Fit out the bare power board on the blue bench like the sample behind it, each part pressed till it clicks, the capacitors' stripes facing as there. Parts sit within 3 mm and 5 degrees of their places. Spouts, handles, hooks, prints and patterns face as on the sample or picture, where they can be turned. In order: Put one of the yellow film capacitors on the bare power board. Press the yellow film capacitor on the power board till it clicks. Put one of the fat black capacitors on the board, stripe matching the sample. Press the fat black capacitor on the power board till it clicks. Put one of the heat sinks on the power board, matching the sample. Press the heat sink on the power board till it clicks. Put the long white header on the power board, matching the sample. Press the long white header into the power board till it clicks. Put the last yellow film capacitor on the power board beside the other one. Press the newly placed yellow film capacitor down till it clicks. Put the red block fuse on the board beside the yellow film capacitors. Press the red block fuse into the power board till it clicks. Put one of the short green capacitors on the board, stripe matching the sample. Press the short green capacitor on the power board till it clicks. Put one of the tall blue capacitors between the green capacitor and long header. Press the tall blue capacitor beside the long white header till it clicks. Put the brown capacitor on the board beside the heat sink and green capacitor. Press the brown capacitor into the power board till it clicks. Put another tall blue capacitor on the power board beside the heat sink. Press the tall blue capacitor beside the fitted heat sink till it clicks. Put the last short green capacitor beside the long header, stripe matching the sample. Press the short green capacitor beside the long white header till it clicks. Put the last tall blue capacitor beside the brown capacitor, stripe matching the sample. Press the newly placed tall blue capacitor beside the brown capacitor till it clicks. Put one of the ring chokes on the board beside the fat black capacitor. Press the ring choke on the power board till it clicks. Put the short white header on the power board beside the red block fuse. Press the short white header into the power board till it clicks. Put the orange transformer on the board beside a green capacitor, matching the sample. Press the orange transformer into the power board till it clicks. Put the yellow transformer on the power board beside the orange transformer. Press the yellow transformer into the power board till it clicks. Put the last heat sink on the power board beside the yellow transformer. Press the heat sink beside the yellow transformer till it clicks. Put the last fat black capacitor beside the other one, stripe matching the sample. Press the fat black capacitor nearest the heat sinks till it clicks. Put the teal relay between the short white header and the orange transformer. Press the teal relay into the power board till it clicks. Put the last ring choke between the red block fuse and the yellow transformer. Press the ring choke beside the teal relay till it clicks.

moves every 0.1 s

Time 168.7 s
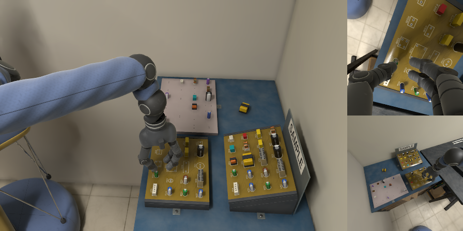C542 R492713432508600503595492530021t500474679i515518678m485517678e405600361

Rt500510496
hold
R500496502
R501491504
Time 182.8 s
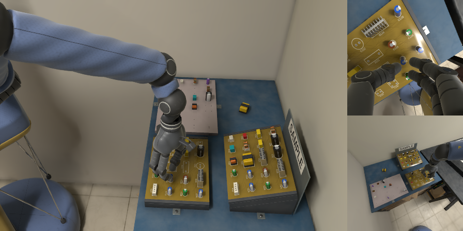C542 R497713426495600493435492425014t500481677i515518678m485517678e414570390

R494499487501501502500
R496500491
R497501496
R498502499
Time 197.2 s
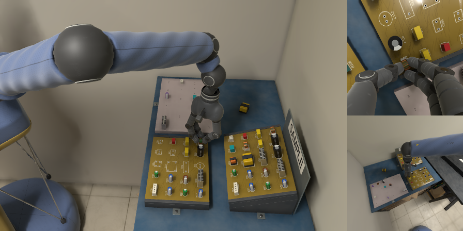C542 R527720468492600497414495550002t500487677i515514679m485509677e454592405

hold
hold
Rt500501500i500498499
Rt500501500i500499500
Rt500498500i500501500m500502500
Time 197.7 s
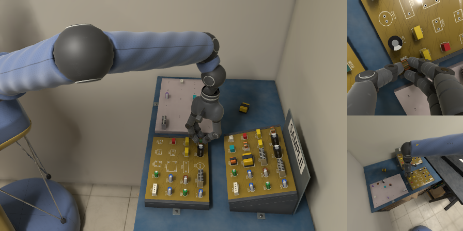C542 R527720468492600497414495550003t500486677i515514679m485509677e454592405

Rt500497500i500503500m500503500
Rt500496500i500504500m500505500
Rt500496500i500504500m500505500
Ri500502500m500505501
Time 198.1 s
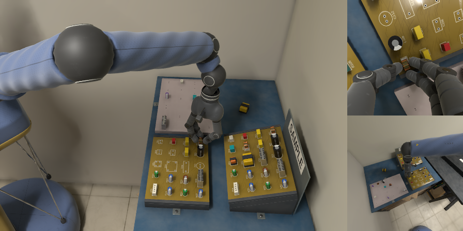C542 R527720468492600497414495550009t500483677i515517679m485513677e454592405

Ri500500499
hold
hold
R498495500m500501500
R498489500
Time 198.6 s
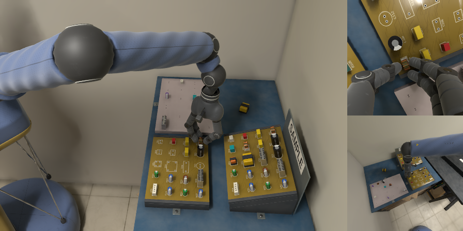C542 R527720468492600497414495550013t500481677i515518678m485516678e453592405

R498484500501500500500
R497482500503500500500
R497486500504500500500
R498493500
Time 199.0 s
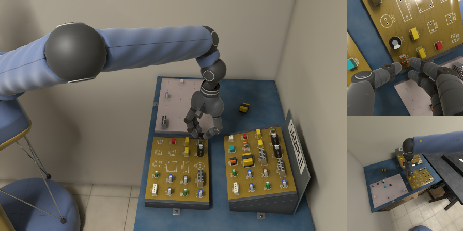C542 R526713468492600500414493550014t500481677i515518678m485517678e450591402

hold
hold
hold
R490498501502500500500
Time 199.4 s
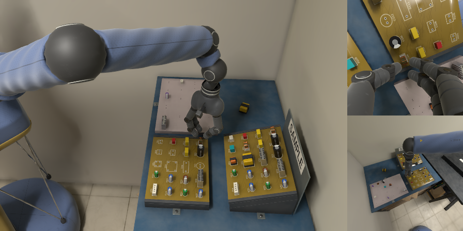C542 R526713468492600501414492550014t500481677i515518678m485517678e450591402

R484498502503500500500
R486499501
R492501501
R496503501500500500500
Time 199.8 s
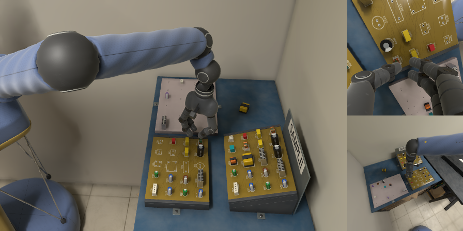C542 R521713469492600503414491550014t500481677i515518678m485517678e448592397

R498503500
R501503498
R503507496
R505511495t500498500
